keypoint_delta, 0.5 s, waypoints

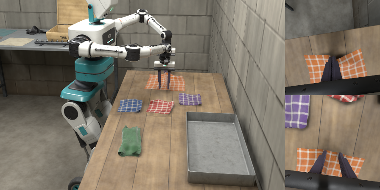R 139 852 2034, 0 100 0, -99 0 10, 44. L 164 835 2281, 0 100 0, 99 0 -11, 1. Base. Camera 876, 0 41 91, 100 0 0

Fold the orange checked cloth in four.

R500512502495499500504500499 L500500500496500501505500500 B500500500
